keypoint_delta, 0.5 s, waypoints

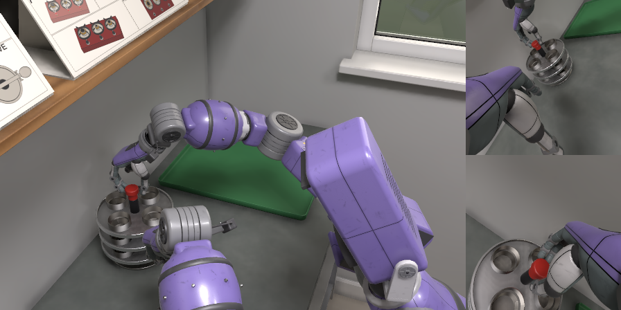R -247 750 953, 0 100 0, -95 0 32, 38, tips 16 20 124, 24 73 125, 7 73 125, -10 40 62. L -121 725 671, 0 100 0, 54 1 -84, 65, tips 15 8 124, 15 -100 126, 6 -44 74, -10 -40 66. Base. Camera 952, 0 57 82, 100 0 0

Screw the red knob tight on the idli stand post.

R500499501483500544513500453t499505500i500496500m499495500r500500504 L500500500502501496497500504t500500500i500498500m500500500r500500500 B500500500
